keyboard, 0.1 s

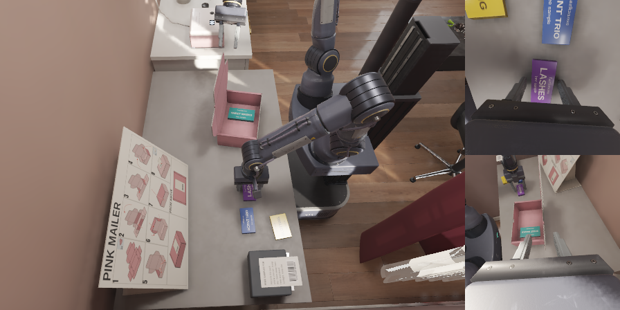R -11 620 843, -11 70 -70, -99 0 14, 44. L 67 863 378, 0 100 -1, -100 0 -4, 65. Base. Camera 878, 1 86 51, 100 -1 0

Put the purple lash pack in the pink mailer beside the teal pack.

L> x28
